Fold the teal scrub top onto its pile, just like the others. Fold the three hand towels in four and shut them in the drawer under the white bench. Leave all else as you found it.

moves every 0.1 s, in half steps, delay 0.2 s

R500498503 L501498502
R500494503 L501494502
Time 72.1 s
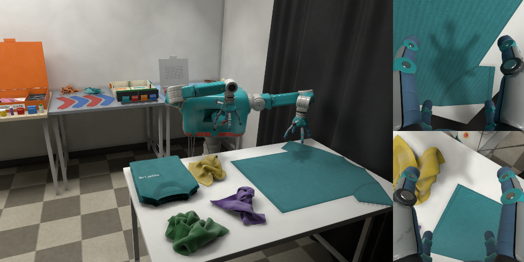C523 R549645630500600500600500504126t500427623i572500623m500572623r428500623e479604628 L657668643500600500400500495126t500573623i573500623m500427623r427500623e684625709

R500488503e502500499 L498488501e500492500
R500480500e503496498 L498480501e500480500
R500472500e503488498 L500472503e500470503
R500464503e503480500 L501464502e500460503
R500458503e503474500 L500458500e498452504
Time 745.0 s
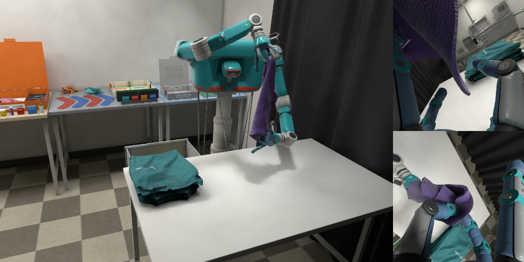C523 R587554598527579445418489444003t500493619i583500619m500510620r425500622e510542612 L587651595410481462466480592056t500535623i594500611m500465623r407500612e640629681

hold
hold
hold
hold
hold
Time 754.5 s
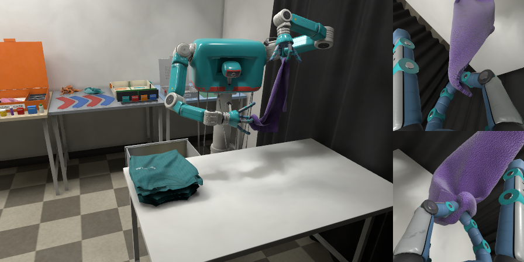C523 R574625593598508519519500402005t500489622i584500618m500507619r419500619e475619639 L613553608509589455466545583001t500507621i583500619m500493621r415500617e673528654

Rt500492502m500513504r491500493
Rt500497501m500505502
Rm500501500r497500497
Rt500496500i503500497m500504500
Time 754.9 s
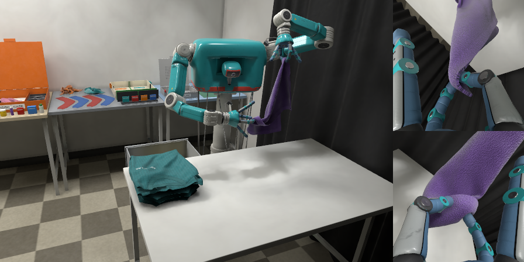C523 R574625593598508519519500402027t500480624i590500614m500521624r405500610e475619639 L613553608509589455466545583001t500507621i583500619m500493621r415500617e673528654

Ri503500497m500504499
hold
hold
Rm500501500
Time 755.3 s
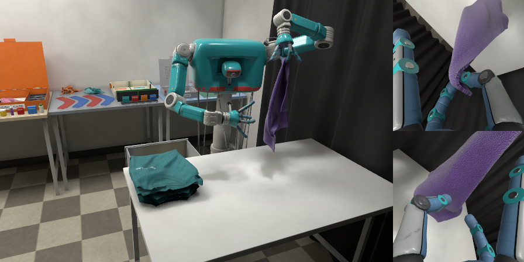C523 R574625593598508519519500402034t500476624i590500614m500524623r404500608e475619639 L613553608509589455466545583001t500507621i583500619m500493621r415500617e673528654

hold
Rt500495499m500505500
hold
Rt500496500
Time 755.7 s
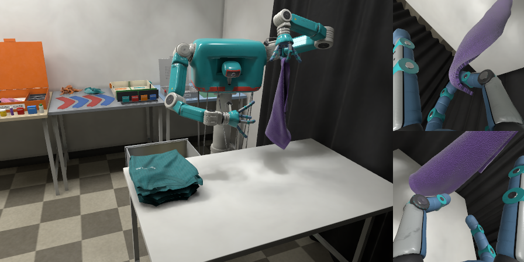C523 R574625593598508519519500402036t500475623i590500614m500525623r404500608e475619639 L613553608509589455466545583001t500507621i583500619m500493621r415500617e673528654

hold
Rt500494500m500506500
R496498499t500494500m500506500
R490500499
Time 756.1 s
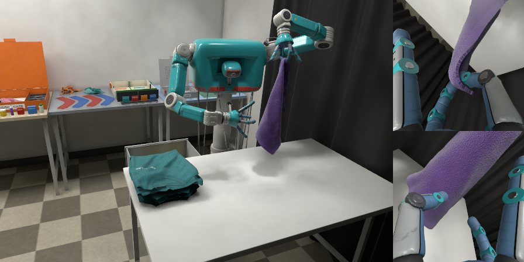C523 R574625593598508519519500402049t500469623i590500614m500531623r404500608e475619639 L613553608509589455466545583001t500507621i583500619m500493621r415500617e673528654

R484500498
R480502497
R478504497
R476506496
